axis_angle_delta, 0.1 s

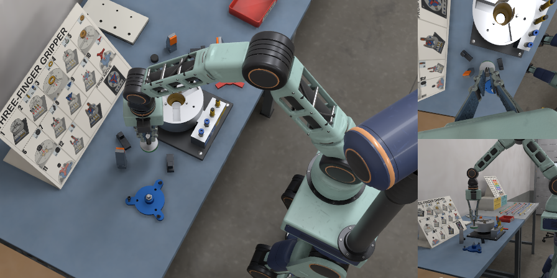R 519 101 155, 0 0 -100, -86 -51 0, 13. Base. Camera 49 682 1849, 17 -35 -92, -89 -47 1

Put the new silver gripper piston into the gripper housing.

position: -0.1 -4.6 2.4; rotation: -0.14 0.95 -0.29 0.3; gripper: 0.0
base: 0.0 0.0 0.0
